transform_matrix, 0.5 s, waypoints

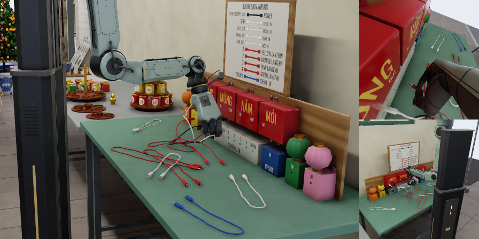R 473 161 69, 17 34 -93, 22 -93 -30, 0, tips 23 43 129, 25 65 132, 8 54 76, -14 51 67. Base. Camera 313 -1598 546, 1 97 -23, 100 -1 2
matrix: 0.960 0.222 0.167 0.473 0.157 -0.929 0.335 0.161 0.230 -0.296 -0.927 0.069; gripper: 0.000; thumb: 0.023 0.043 0.129; index: 0.025 0.065 0.132; middle: 0.008 0.054 0.076; ring: -0.014 0.051 0.067
base: 0.000 0.000 0.000

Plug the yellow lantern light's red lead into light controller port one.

matrix: 0.943 0.327 0.067 0.483 0.265 -0.854 0.448 0.187 0.204 -0.404 -0.892 0.037; thumb: 0.025 0.065 0.116; index: 0.030 0.044 0.116; middle: 0.008 0.053 0.076
